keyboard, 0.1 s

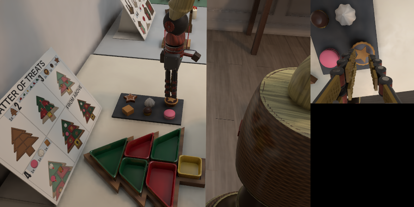R 72 624 810, 1 100 0, 26 0 97, 24. Camera 1481, 1 65 76, 100 -1 0

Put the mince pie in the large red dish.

> f2 z37
